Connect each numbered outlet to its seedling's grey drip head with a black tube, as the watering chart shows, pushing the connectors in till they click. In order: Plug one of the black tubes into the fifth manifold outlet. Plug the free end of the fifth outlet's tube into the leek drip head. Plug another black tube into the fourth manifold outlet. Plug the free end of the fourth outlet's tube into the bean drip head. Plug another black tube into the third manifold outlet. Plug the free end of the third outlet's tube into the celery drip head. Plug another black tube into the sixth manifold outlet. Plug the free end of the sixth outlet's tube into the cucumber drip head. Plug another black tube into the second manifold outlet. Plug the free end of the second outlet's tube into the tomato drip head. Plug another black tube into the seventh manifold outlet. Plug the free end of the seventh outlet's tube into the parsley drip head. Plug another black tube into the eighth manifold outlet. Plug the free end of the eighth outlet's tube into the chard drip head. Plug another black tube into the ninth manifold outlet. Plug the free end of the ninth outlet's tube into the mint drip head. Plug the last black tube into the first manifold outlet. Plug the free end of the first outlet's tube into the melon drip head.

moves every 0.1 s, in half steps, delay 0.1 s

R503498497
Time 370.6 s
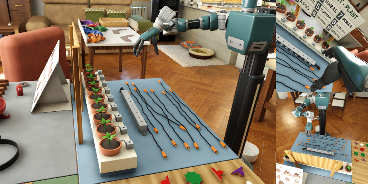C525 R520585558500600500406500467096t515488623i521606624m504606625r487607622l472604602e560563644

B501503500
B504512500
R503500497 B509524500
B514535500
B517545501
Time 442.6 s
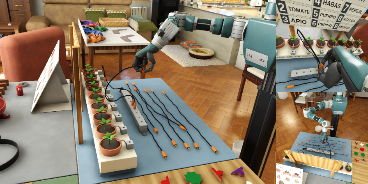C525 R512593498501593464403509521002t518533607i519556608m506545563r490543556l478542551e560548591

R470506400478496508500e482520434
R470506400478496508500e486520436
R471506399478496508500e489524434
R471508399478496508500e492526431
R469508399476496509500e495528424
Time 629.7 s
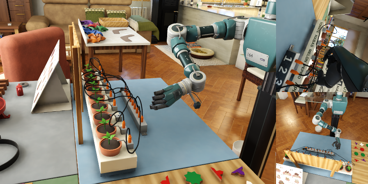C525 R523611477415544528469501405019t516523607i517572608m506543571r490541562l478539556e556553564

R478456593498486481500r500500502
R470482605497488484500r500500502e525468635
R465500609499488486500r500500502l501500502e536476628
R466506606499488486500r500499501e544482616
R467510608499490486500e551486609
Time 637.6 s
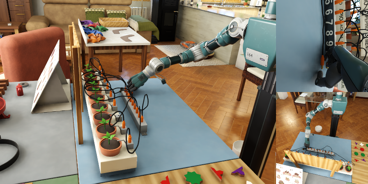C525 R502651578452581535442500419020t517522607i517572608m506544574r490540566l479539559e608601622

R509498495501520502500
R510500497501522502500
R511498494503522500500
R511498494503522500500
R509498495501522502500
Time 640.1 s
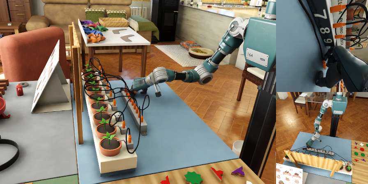C525 R510651574492578562401500487020t516523606i517572607m506544574r490540566l479539559e609622589

Rt502499500
R503506500
R503504500
R501502502
R499498506i500499501
R500498510
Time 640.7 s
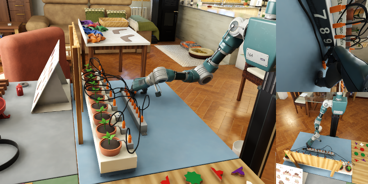C525 R510651574492578562401501486020t518522606i517571608m506544574r490540566l479539559e609622589

R500500513t500500501
R502504509
R502506506i500501500
Rt499500500
hold
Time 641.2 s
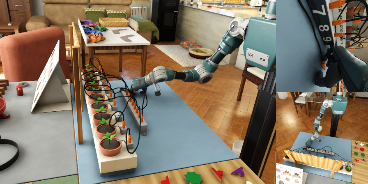C525 R510651576492578562401501486020t517522606i517570607m506544574r490540566l479539559e609622590

R503506500i500501501
Rt500500501i500502501
R503504500
R500500503502502499500
R495498504502508499500
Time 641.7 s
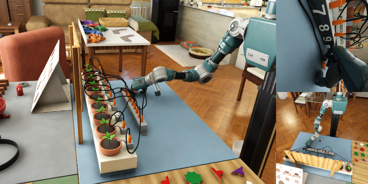C525 R510651576492578563401501487020t516523607i517571607m506544574r490540566l479539559e609622590

R491498505500516500500
R490498503498522501500i499502501
R491498505500524500500i499502501
R493500504500520500500t501499500
R495502504501512502500
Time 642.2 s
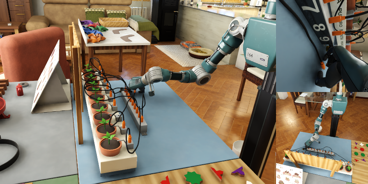C525 R507651577504578562400501505021t516522607i517572608m506544574r490540566l479539559e603621583

R500506503
R501506502500502500500i500500501
Rt501501500
Ri500500501
hold
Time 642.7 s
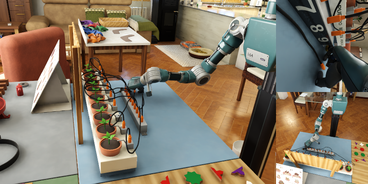C525 R507651577505578562400500507021t516522606i517572608m506544574r490540566l479539559e603621582

hold
Rt501504500i501496500
Rt501505500i501495500
hold
Ri501495500
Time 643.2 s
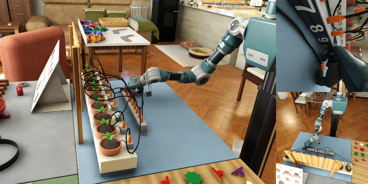C525 R506651578504578562400500507016t517526606i517569608m506544574r490540566l479539559e603621582

Ri501495500
Rt501502500
Rt501502500i501495500
Rt501503500
Rt500503500i500496500
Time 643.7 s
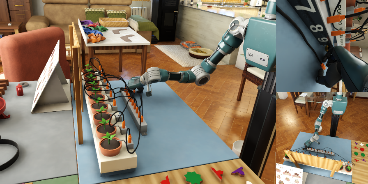C525 R506651578505578562400500508010t517529606i518564607m506544574r490540566l479539559e603621582

Rt500503501i500496501
Rt500503501i500496501
Rt501503500i501496500
Rt501503500i501495500
Rt501503500
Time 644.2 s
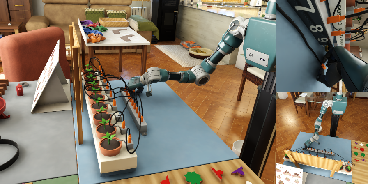C525 R506651578505578562400500508004t517533606i518561607m506544574r490540566l479539559e603621582

Rt500503500i500495500
Ri500496501
Rt500503500i500496501
Rt501503498i501496498
Rt502510493i502490493m500500497r500500498l500500498
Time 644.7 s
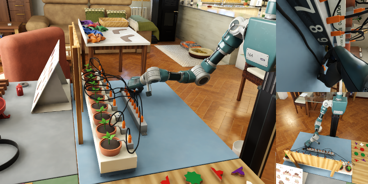C525 R506651577504578562400500507001t517535607i518557608m506544574r490540566l479539559e603621582

Rt503517488i504484488r500500497
Rt503518489i504483489m500500497r500500497l501500497
Rt503519489i504482490m500500497r500500497
Ri504482489m500500497r500500497l501501498
Rm500500497r500500497l500500498
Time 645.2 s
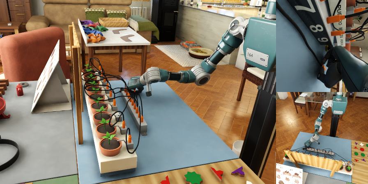C525 R506651578505578562400500508001t517535606i518557607m506544569r490540562l479540556e603621582

Rt503519488m500500497r500500497l500500498
R506498498
R506470492494498499500m500500497r500501497l500501498
R509438482490498500500m500500497l500501498
R510414465484500503500t503518489i504485490
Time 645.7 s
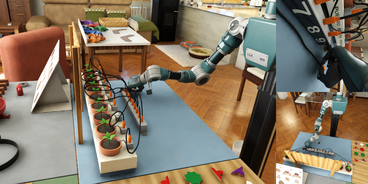C525 R507645576504580559400501507001t517534607i519557607m507544565r490540558l479541552e602621582

R516410450478500502500t502513492i502489493m500501498r499501499l500501498e480492485
R518408444476500502500t502515491i503487493e475492479
R518408444476500502500t502517489i503486491r500501499l500501499
R520410442476500502500t502519488i503484490r500502499
R520408442476502502500t503520487i504483489
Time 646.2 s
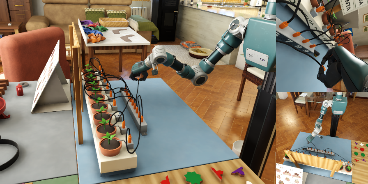C525 R511622561502591541400500507001t517534607i519557608m507545563r490542556l478542551e596619575

R518408441474500500500
R518410444474500500500t503521486i504482488
R518410444476500502500i504482488
R518412444476500502500t502519488i503484490
R516418448477500501500t502515491i503488493m500501499r500501499e476470398
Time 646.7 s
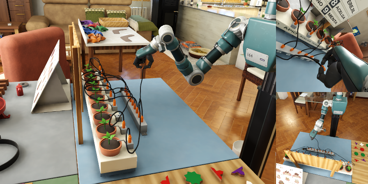C525 R516598545501598519400500507001t518534607i519556608m507545563r490543556l478542551e586612562

R516426450478500502500t501511494i502491496e496468350
R513430440478500502500t501513493i502490495e502454343
R508428431476500502500t501515491i502488493e499438366
R497434424473500502500t502516490i502486491m500499501
R488446416473500502500t502514492i501488492e488452451
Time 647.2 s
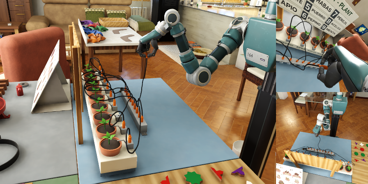C525 R518579528500600495400500506000t517541604i521551605m506546562r490544555l478542551e585599527

R476462411471500503500t501506497i499494497e482468484
R468476407471500503500t500496503i498503503m500499502r500499502l500499502e481482502
R474488431480500504500t501501503i499500503m500499512r500497511l501497509e486492509
R489496468491500502500t500502502i498500502e495498507
Rt501500500i500499500
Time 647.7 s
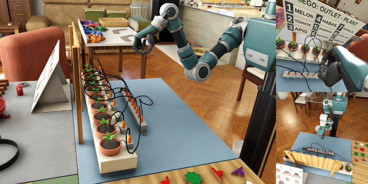C525 R511573509498597477400500506000t517540607i519552608m507543572r490541564l479539558e581594526

Rt501508495i501492495m500500501r500500501l500500501
R503498497t501505497i501495497m500500497r500500497l501500497
Rt500503499i500497499
R503498497t501502499m500500497r500500497
Ri501498499m500500497r500500497l500501498
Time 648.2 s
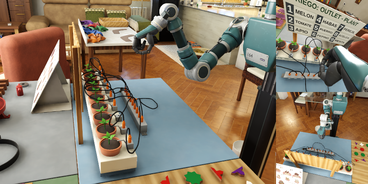C525 R511573509498597476400500506000t517540606i519551608m507544571r490541563l479539556e581594526

Rm500500497r500501498
Ri501499499
Rt500502499
hold
hold
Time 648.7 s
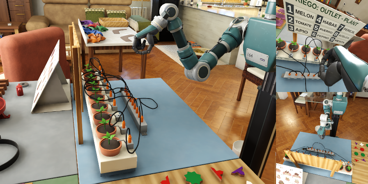C525 R511573509498597476400500506000t517540606i520552608m507544568r490541561l479540555e582594526

hold
hold
hold
hold
hold
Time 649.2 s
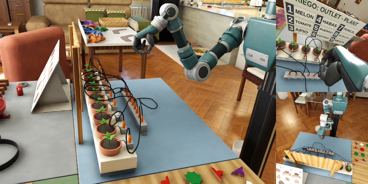C525 R511573509498597476400500506000t517540606i520552608m507544568r490541561l479540555e582594526

hold
hold
hold
hold
R502504512504492505500t501500499i500500499m500500501e493510524
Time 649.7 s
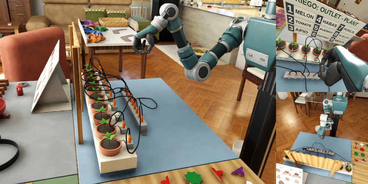C525 R511573509498597476400500506000t517540606i520552608m507544568r490541561l479540555e582594526

R499510524506484508500t500495500i499505500m500500503r500500502l500500502e488522551
R496518537509476511500t500490501i499512500m500500505r500499504l500500503e488530570
R497520541511472514500t500489500i498513500m499500505r500499505e493532576
R498522545511470514500t500493500e495532582
R498522545511468514500i499503500l500500502e499528587
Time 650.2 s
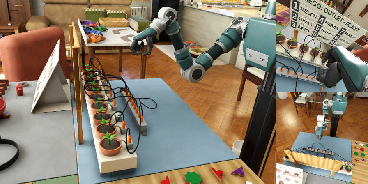C525 R510578519492598484402490484010t517529606i518565608m506543574r490540566l479540558e579602544

R497524547511468514500e503526588
R497524547513468515500e507522590
R499528543513468515500l500499500e513522591
R499530537510468515500l500499500e517518587
R498534533510468515500e523520572
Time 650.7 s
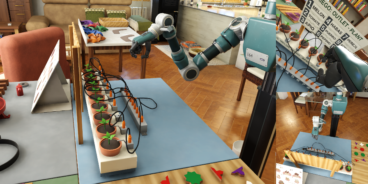C525 R508585531482598492413480455011t517529606i518565608m506543574r490540566l479539559e581608568

R499538530511468514500
R501544523511470514500
R501548520511470514500
R501548520513468515500
R501548520513468515500
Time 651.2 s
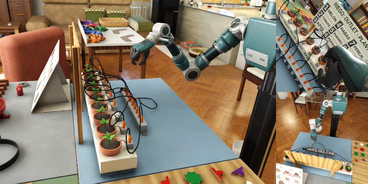C525 R507597538471596496433476429011t517529606i518565608m506543574r490540566l478539559e589613580

R501550517511468514500
R501550517511468514500
R501550517513468515500
R501550520511470517500
R500550518510468515500
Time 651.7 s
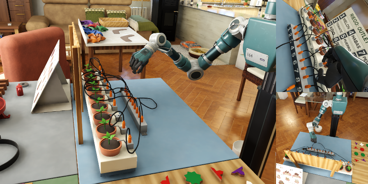C525 R506611543459591496460478411011t517529606i518565608m506543574r490540566l478539559e597615590

R500548518511468514500
R501548517513468515500e517500520
R502550519513468515500
R502550519513468515500
R500550518513470515500
